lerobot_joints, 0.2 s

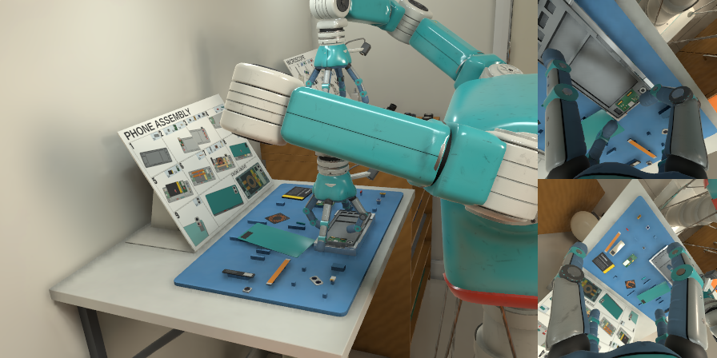R joints 117 64 -76 104 122 -100 -22, 404 -191 265, 0 0 -100, 1 100 0, 126, tips 0 -73 123, 72 0 123, 0 72 123, -72 0 123. L joints 110 38 -93 118 -78 69 -83, 340 54 50, 1 0 -100, -100 2 -1, 43, tips 0 29 111, 94 0 111, 0 -28 111, -94 0 111. Torso joints 341. Base. Camera 83 892 480, 40 -85 -33, -91 -39 -9
{"right_j1.pos": 116.6, "right_j2.pos": 64.3, "right_j3.pos": -75.7, "right_j4.pos": 103.5, "right_j5.pos": 121.6, "right_j6.pos": -99.5, "right_j7.pos": -22.2, "right_grip.pos": 100, "right_thumb_x.pos": 0.0, "right_thumb_y.pos": -72.5, "right_thumb_z.pos": 123.2, "right_index_x.pos": 72.4, "right_index_y.pos": 0.0, "right_index_z.pos": 123.3, "right_middle_x.pos": 0.0, "right_middle_y.pos": 72.4, "right_middle_z.pos": 123.3, "right_ring_x.pos": -72.4, "right_ring_y.pos": 0.0, "right_ring_z.pos": 123.3, "left_j1.pos": 109.8, "left_j2.pos": 38.2, "left_j3.pos": -92.7, "left_j4.pos": 118.3, "left_j5.pos": -78.2, "left_j6.pos": 68.9, "left_j7.pos": -82.9, "left_grip.pos": 34, "left_thumb_x.pos": 0.0, "left_thumb_y.pos": 28.7, "left_thumb_z.pos": 111.0, "left_index_x.pos": 93.6, "left_index_y.pos": 0.0, "left_index_z.pos": 110.9, "left_middle_x.pos": 0.0, "left_middle_y.pos": -28.1, "left_middle_z.pos": 111.1, "left_ring_x.pos": -93.6, "left_ring_y.pos": 0.0, "left_ring_z.pos": 110.9, "t1.pos": 340.5, "forward.pos": 0.0, "left.pos": 0.0, "turn_left.pos": 0.0}

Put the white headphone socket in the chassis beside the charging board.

{"right_j1.pos": 116.6, "right_j2.pos": 64.3, "right_j3.pos": -75.7, "right_j4.pos": 103.5, "right_j5.pos": 121.6, "right_j6.pos": -99.5, "right_j7.pos": -22.2, "right_grip.pos": 100, "right_thumb_x.pos": 0.0, "right_thumb_y.pos": -72.5, "right_thumb_z.pos": 123.2, "right_index_x.pos": 72.3, "right_index_y.pos": 0.0, "right_index_z.pos": 123.3, "right_middle_x.pos": 0.0, "right_middle_y.pos": 72.3, "right_middle_z.pos": 123.3, "right_ring_x.pos": -72.3, "right_ring_y.pos": 0.0, "right_ring_z.pos": 123.3, "left_j1.pos": 109.5, "left_j2.pos": 38.0, "left_j3.pos": -92.9, "left_j4.pos": 118.3, "left_j5.pos": -78.7, "left_j6.pos": 68.7, "left_j7.pos": -82.8, "left_grip.pos": 35, "left_thumb_x.pos": 0.0, "left_thumb_y.pos": 28.8, "left_thumb_z.pos": 110.8, "left_index_x.pos": 96.7, "left_index_y.pos": 0.0, "left_index_z.pos": 107.8, "left_middle_x.pos": 0.0, "left_middle_y.pos": -28.4, "left_middle_z.pos": 111.2, "left_ring_x.pos": -96.4, "left_ring_y.pos": 0.0, "left_ring_z.pos": 108.2, "t1.pos": 340.5, "forward.pos": 0.0, "left.pos": 0.0, "turn_left.pos": 0.0}
